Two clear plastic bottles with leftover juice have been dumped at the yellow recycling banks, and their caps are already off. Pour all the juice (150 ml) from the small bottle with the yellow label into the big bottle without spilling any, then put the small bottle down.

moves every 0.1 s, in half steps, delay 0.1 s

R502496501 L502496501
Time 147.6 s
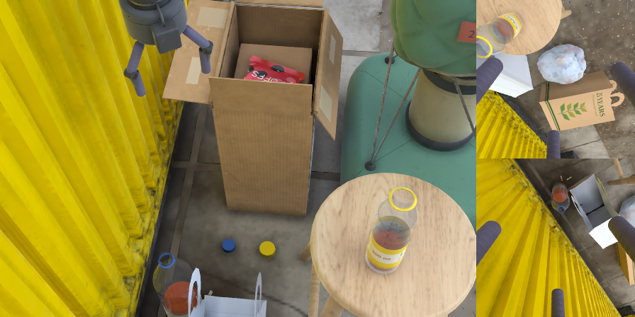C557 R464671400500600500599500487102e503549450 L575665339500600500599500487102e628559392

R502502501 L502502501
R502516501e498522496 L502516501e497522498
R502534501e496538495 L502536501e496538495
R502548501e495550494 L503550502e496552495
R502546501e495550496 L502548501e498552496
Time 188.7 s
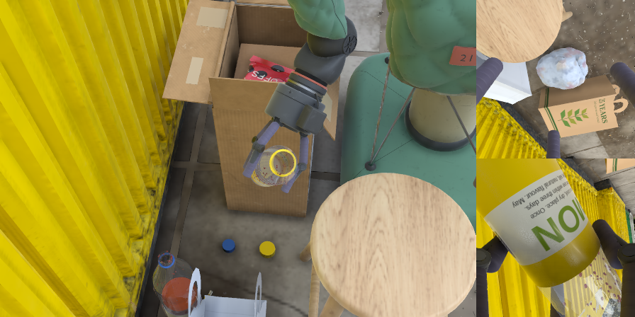C557 R502709374456552427590529467077e503594427 L575680339500600500599500487102e628573392

R613480439458474482500
R611488442458474482500
R609496445458474482500
R602504448458474482500
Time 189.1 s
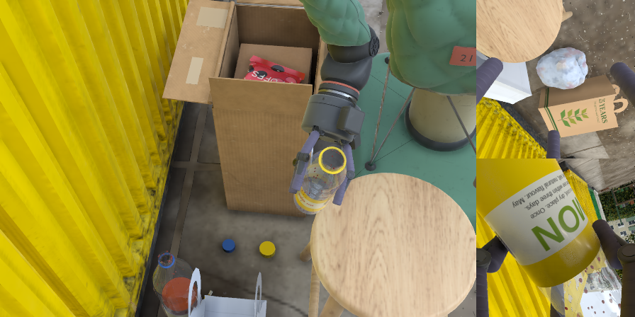C557 R521707365473537411596513476077e506602421 L575680339500600500599500487102e628573392

R600512451461474482500
R597530452471480486500
R596546453
R581558460491494499500e555586434
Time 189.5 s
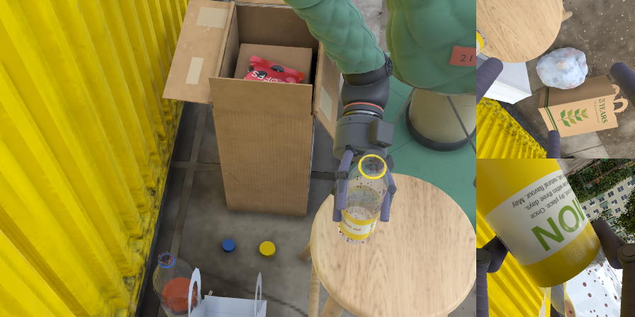C557 R537711356486523404599500486077e512617413 L575680339500600500599500487102e628573392

R560560472
R536554484
R520546492
R512534497
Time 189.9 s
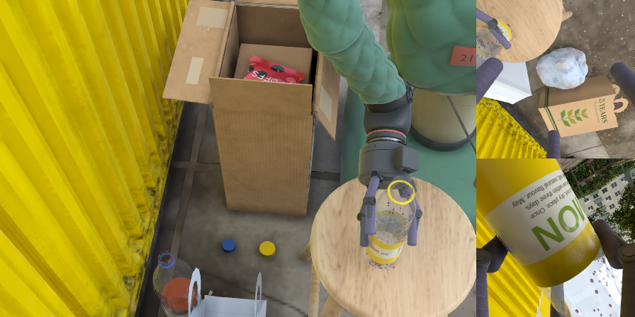C557 R544721352487521403599501487077e518629406 L575680339500600500599500487102e628573392

R506524499
R504512501
hold
R502502501500500500500
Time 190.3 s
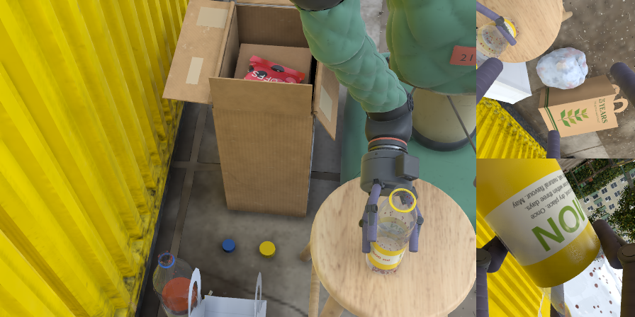C557 R545724352487521403599500487077e518632406 L575680339500600500599500487102e628573392

hold
hold
hold
hold
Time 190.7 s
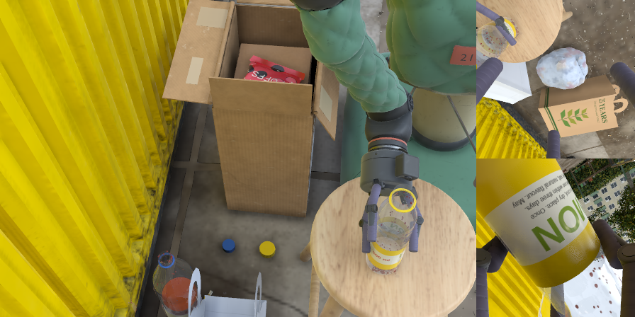C557 R545724352487521403599500487077e518632406 L575680339500600500599500487102e628573392

hold
hold
hold
R502502501500500500525
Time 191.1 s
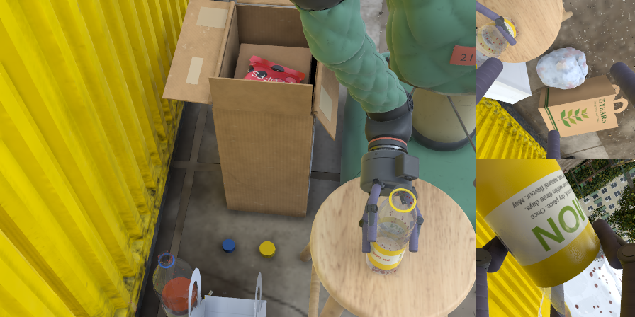C557 R545724352487521403599500487077e518632406 L575680339500600500599500487102e628573392

hold
hold
hold
hold
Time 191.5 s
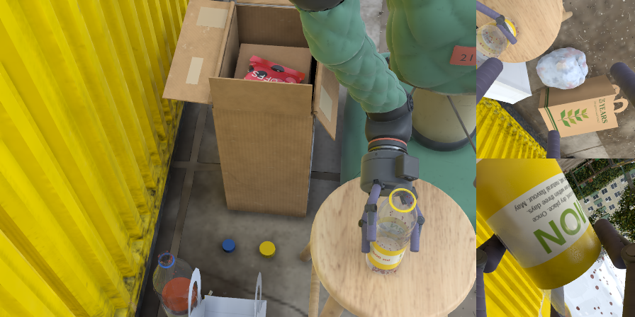C557 R545725352488521403599500487095e518632406 L575680339500600500599500487102e628573392

hold
R502496504
R503494517
R503492534
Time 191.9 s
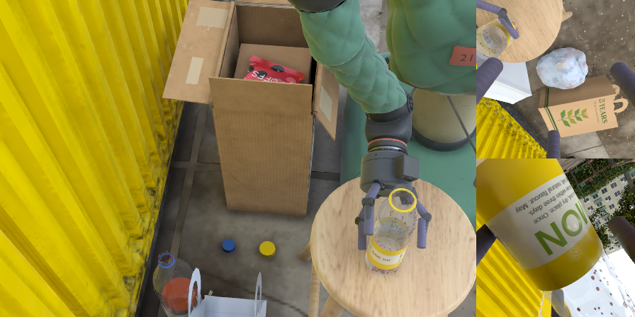C557 R545725353488521403599500487102e518632406 L575680339500600500599500487102e628573392

R506490556
R507488572
R512486583
R511484584
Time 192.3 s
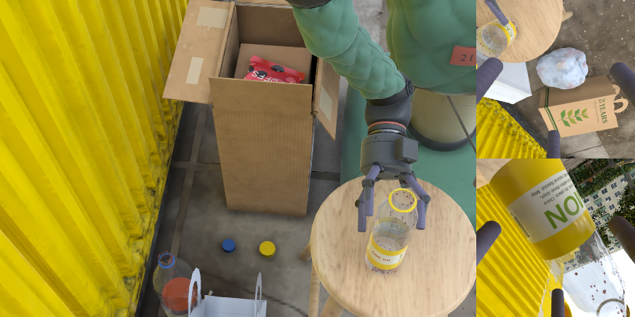C557 R546723363488521403599500487102e514634410 L575680339500600500599500487102e628573392

R509486573
R508488557
R507492535
hold
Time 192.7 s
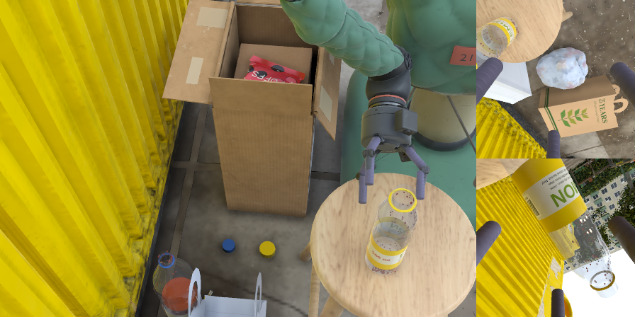C557 R548722374488521403599500487102e510636416 L575680339500600500599500487102e628573392

hold
hold
hold
hold
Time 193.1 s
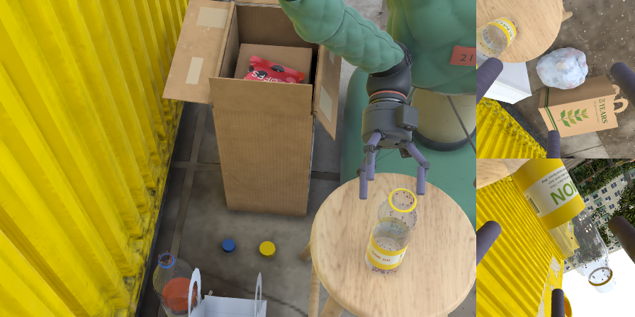C557 R548722374487521403599500487102e510637416 L575680339500600500599500487102e628573392

hold
hold
hold
hold
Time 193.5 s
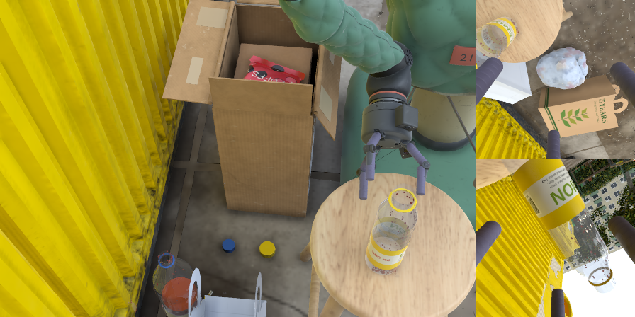C557 R548722374487521403599500487102e510637416 L575680339500600500599500487102e628573392

hold
hold
hold
hold
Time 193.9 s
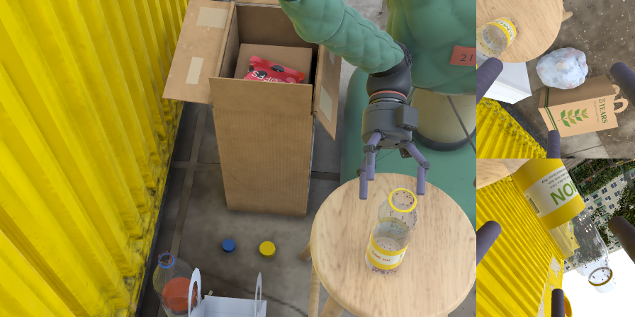C557 R548722374488521403599500487102e510637416 L575680339500600500599500487102e628573392

hold
hold
hold
hold
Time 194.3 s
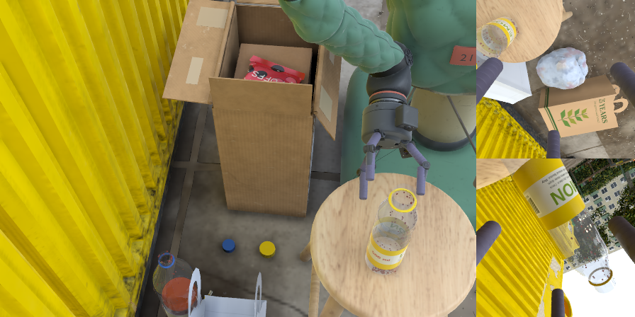C557 R548722374488521403599500487102e510637416 L575680339500600500599500487102e628573392

hold
hold
hold
hold
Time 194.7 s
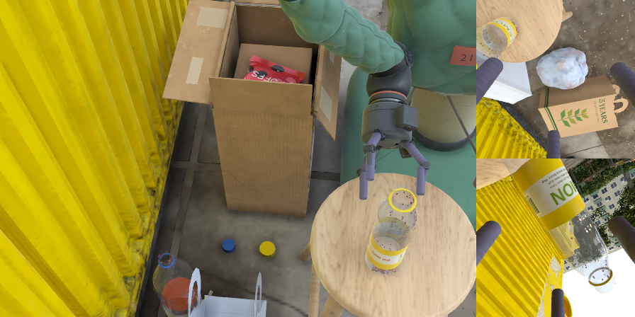C557 R548722374488521403599500487102e510637416 L575680339500600500599500487102e628573392

hold
hold
hold
hold
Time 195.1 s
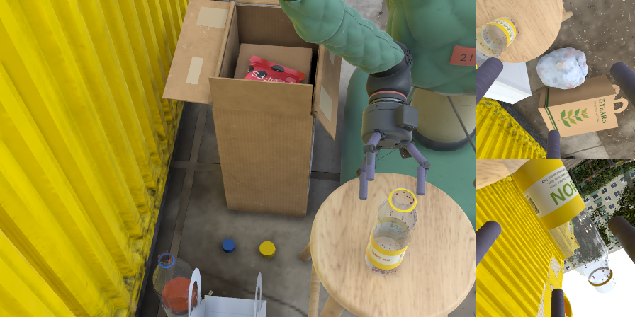C557 R548722374488521403599500487102e510637416 L575680339500600500599500487102e628573392

hold
hold
hold
hold
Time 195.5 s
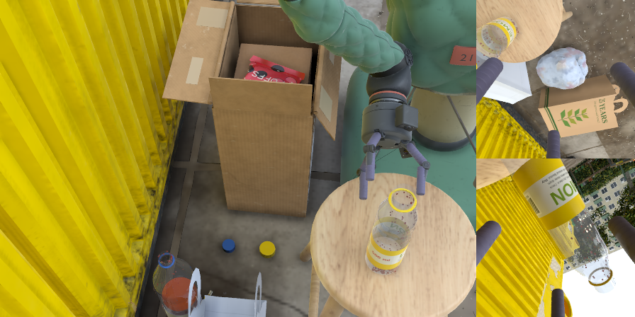C557 R548722374488521403599500487102e510637416 L575680339500600500599500487102e628573392

hold
hold
hold
hold
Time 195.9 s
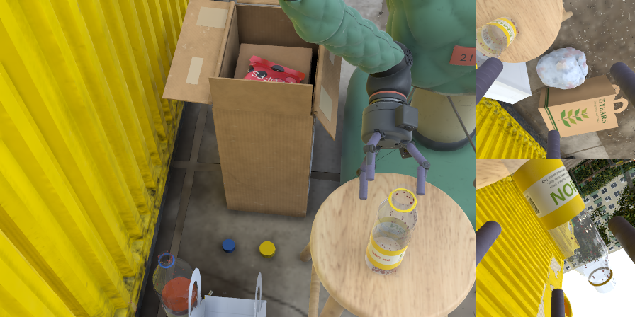C557 R548722374488521403599500487102e510637416 L575680339500600500599500487102e628573392

done
